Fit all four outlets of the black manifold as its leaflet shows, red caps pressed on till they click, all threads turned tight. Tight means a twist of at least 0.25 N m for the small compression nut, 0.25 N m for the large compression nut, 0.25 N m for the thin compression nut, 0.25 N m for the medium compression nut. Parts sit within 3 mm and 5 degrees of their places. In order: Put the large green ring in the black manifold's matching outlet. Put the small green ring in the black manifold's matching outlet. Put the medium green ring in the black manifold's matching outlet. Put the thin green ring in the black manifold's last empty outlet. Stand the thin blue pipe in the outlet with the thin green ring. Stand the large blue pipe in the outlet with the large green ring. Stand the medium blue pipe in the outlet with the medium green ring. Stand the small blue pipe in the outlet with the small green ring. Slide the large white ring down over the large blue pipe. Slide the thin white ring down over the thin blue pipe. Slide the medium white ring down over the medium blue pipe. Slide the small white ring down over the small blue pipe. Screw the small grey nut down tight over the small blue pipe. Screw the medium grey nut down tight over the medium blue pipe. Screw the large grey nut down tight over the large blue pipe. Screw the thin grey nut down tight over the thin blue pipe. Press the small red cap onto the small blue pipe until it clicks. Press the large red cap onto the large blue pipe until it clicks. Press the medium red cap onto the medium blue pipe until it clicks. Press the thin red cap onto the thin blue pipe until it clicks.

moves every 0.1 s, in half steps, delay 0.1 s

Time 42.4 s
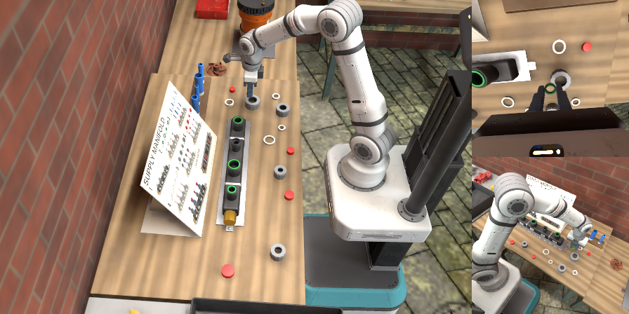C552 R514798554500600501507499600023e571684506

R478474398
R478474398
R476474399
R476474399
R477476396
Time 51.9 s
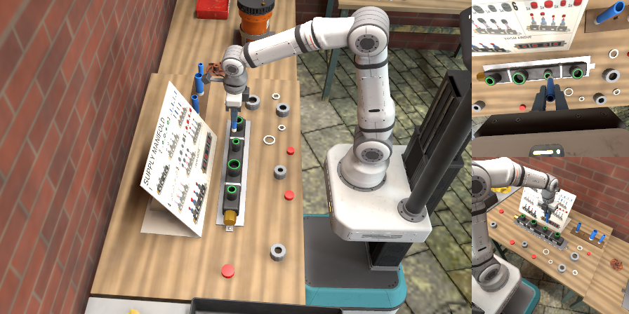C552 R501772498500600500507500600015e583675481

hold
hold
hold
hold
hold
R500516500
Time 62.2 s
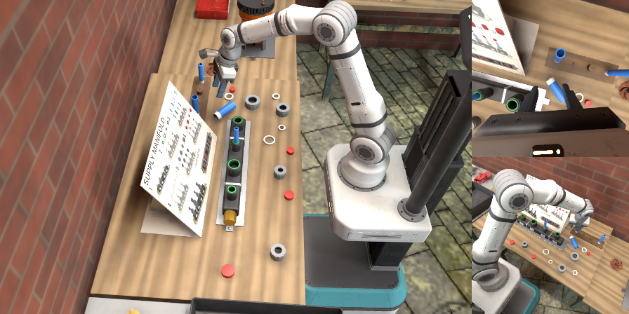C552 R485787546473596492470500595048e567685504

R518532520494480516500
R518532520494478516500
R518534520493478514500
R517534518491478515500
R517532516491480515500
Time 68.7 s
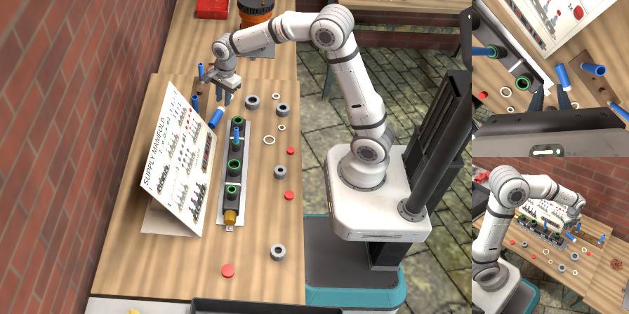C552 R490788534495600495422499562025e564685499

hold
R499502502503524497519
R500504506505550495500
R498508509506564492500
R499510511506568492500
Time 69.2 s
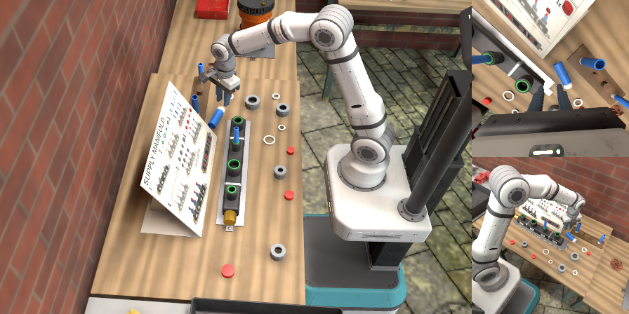C552 R490789534496600497433500575026e564685499

R499514511504568493500
R499514511504566491500
R499514511502556491500
R496512509500546494500
R497516511500550494500
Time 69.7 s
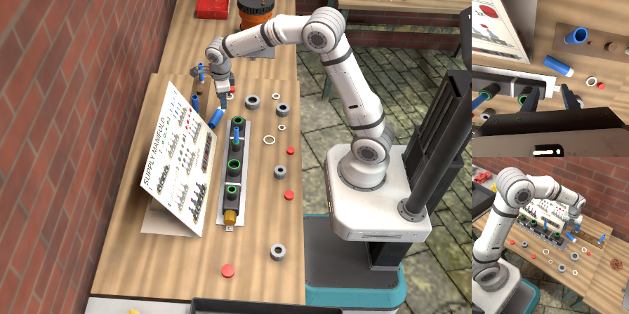C552 R489792537504600501486500599044e559688500

R498522515500562492500
R496524517497568490500
R494524516496570491500
R493524514496570491500
R493524514496570491500
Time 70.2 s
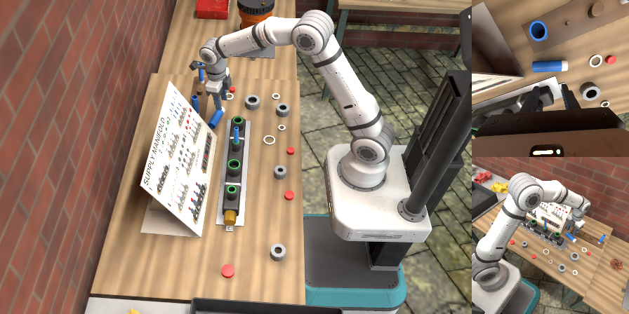C552 R488798541511599495540500592044e553694505

R493522514494570493500
R495522512492570494500
R494522508490570494500
R494520508491570496500
R493518506491568498500
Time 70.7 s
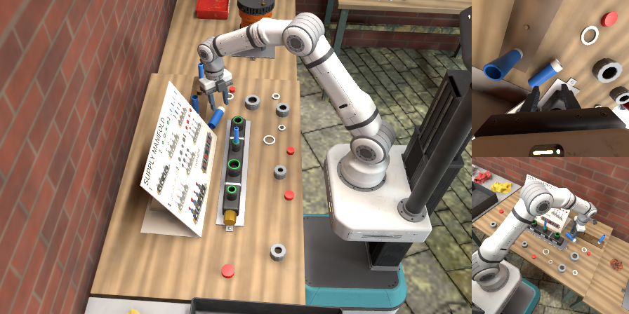C552 R486804544511598481587500549044e549701513

R495514503491566498500
R495512503491556498500
R497510503494546500500
R496508501494550502500
R494508500492558502500
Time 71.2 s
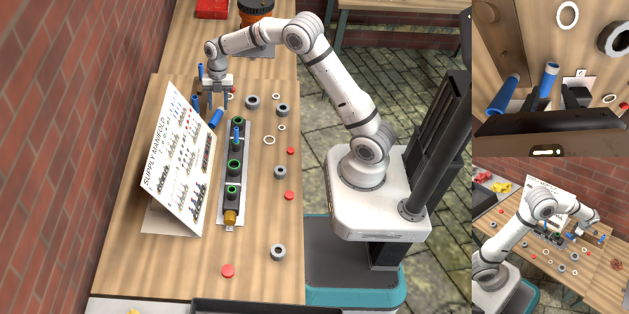C552 R485808545499596470600500497044e549702517

R496508501492548502500
R496508501497532503500
R498506501499516502500
hold
hold
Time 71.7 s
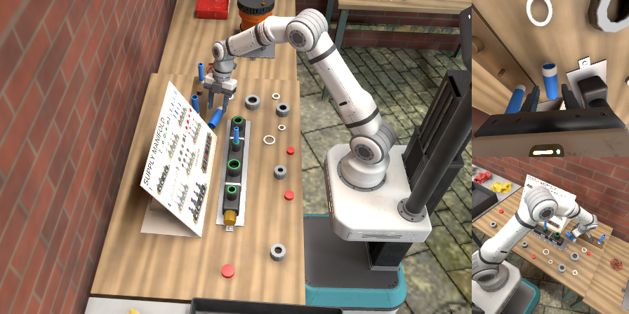C552 R484810545487594468592500462044e552701518

hold
hold
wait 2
R501514498
R501528496
R501536498
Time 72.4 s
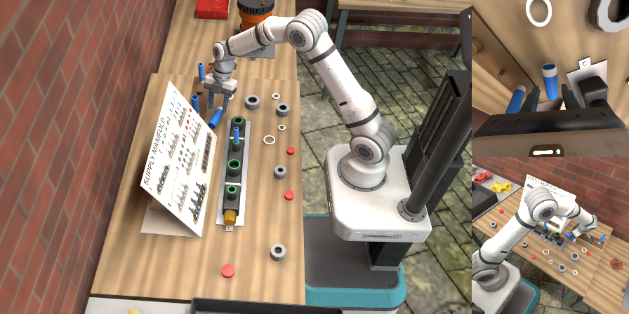C552 R484811545486594468592500462044e552701519

R500534500
R500530500
R500522500
R502512499
hold
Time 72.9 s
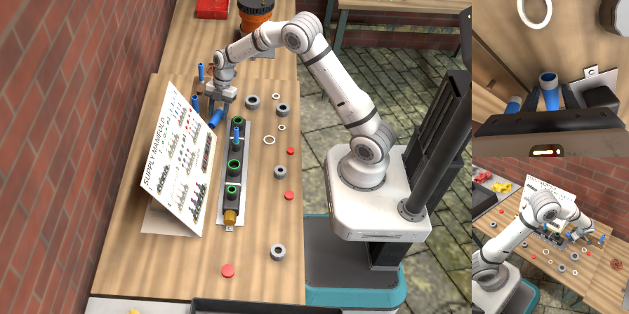C552 R484819545487594468592500462044e549705521

hold
hold
hold
R500500500500500500480
hold
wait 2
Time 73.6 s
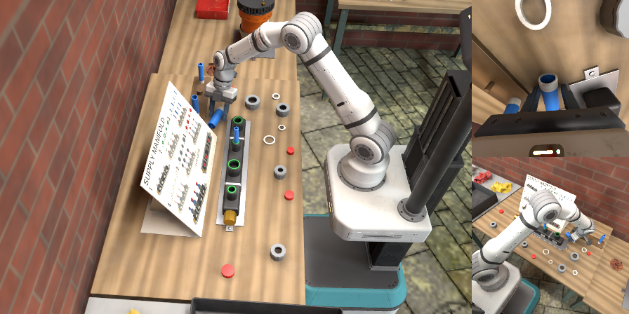C552 R484820545487594468592500462038e549705521

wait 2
R500498500500500500493
hold
R500496500
R500496500
R500494500
R500494500
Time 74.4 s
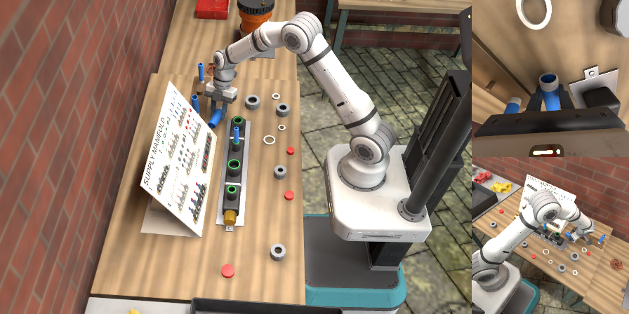C552 R484819545487594468592500462030e549705521

R500494500500494500500
R502494499500484500500
R502494499500472500500
R504494499500464500500
R504492499499462498500
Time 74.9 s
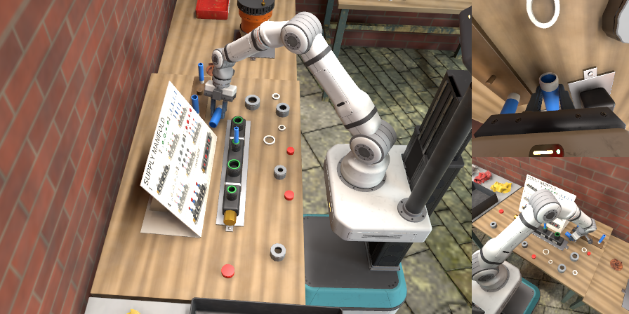C552 R484818545490594467596500472030e548705521

R504492499499460498500
R502492499500460500500
R504492501500460500500
R504488501500460500500
R504488501500460500500
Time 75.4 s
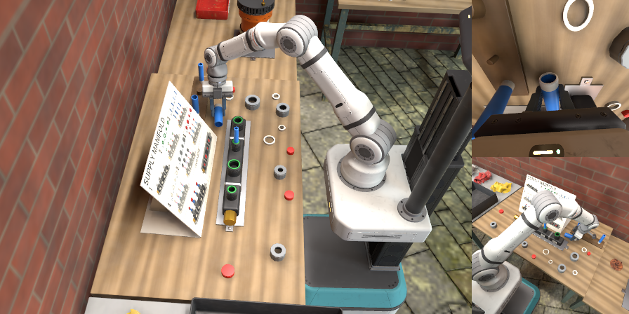C552 R485816545503594466600500508030e546708520

R504488501500460500500
R505488503500460500500
R508488506500460500500
R508490508500460500500
R508492508499462498500
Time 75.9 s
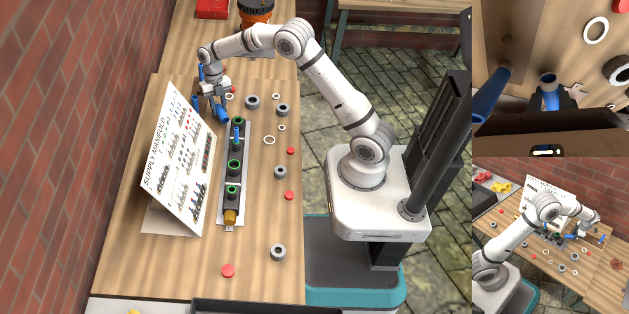C552 R486812545515594469590500544030e544709519

R510496508499462498500
R511498510500460500500
R511498512500460500500
R509500510500460500500
R509502510500460500500
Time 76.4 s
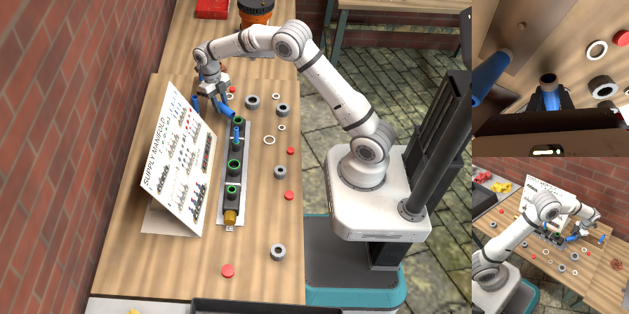C552 R489811548525594476569500573030e542710518

R509502510500460500500
R509502510500460500500
R506504509500460500500
R506504507500460500500
R506504507500460500500
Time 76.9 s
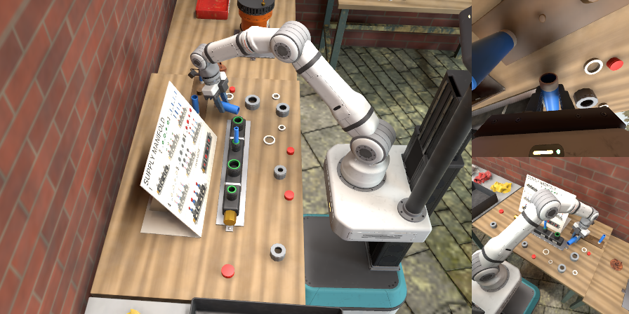C552 R491812550532594487538500593030e541710517

R504504509500460500500
R504506507500462500500
R503506505500462500500
R503504505502460499500
R502504506502460499500
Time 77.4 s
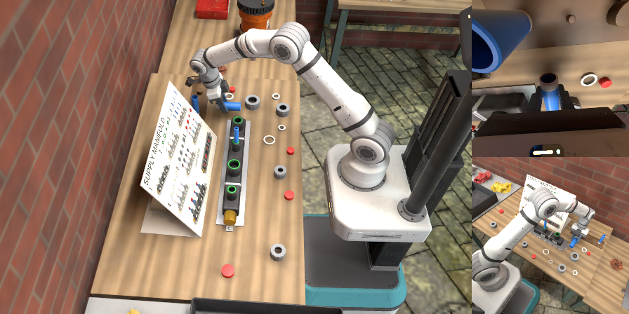C552 R492814552534594499503500600030e540709514

R501506504500460500500
R501504504500460500500
R501504504500460500500
R499502504500460500500
R499504504500460500500
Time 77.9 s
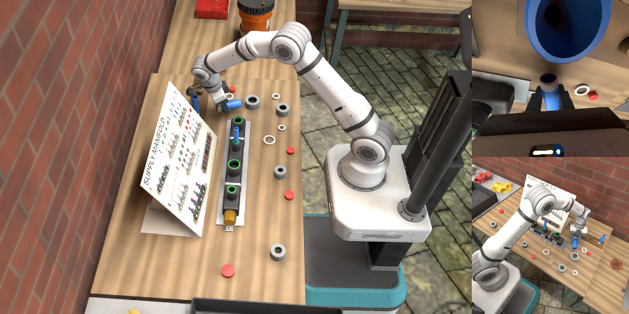C552 R492815554533594512466500594030e541707511

R499502502500460500500
R499502502500464500500
R499502502500468500500
R499502502500478500500
R500500500500490500500
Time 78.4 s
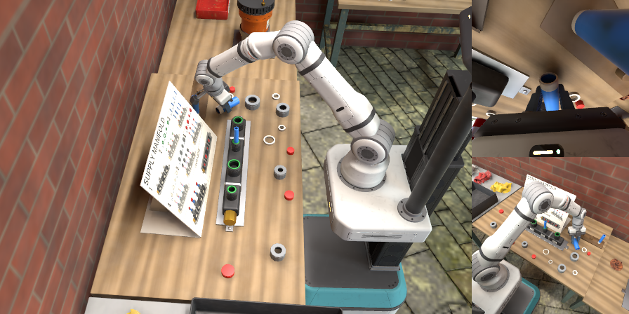C552 R492816555527594522437500577030e542704509

hold
R500502500
hold
hold
hold
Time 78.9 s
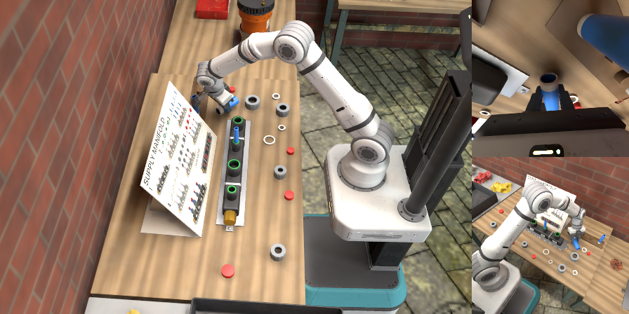C552 R492817555526594523433500574030e542704509

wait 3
R502502499
R502506499
R500510500
R500512500
R500512500
R500510500
